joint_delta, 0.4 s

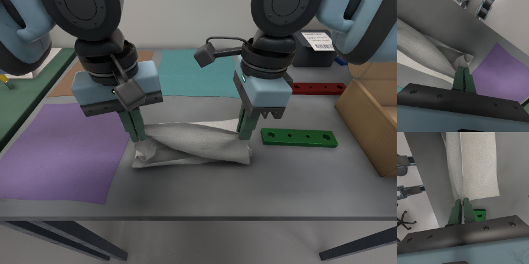R joints 143 29 -97 105 114 -87 -20, 456 -86 72, -11 5 -99, 99 8 -11, 7. L joints 138 33 -90 110 109 -93 -86, 446 111 75, -8 -3 -100, -29 96 0, 2. Torso joints 311. Base. Head 0 50. Camera 221 0 347, 64 0 -77, 0 -100 0

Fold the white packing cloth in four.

R456460497367530450415493 L472480495437470493398503 B500500500
